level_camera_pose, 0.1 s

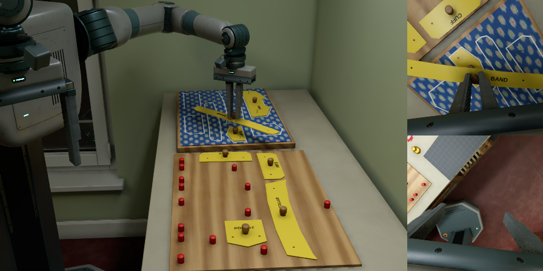R -270 346 627, 0 100 0, -79 0 -61, 128. L 92 587 1425, 0 100 0, -89 0 45, 16. Base. Camera 677, -1 42 91, 100 2 0
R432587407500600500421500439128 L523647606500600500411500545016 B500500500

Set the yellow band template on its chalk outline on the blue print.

R432586407500600500421500439128 L516647618500600501435499576000
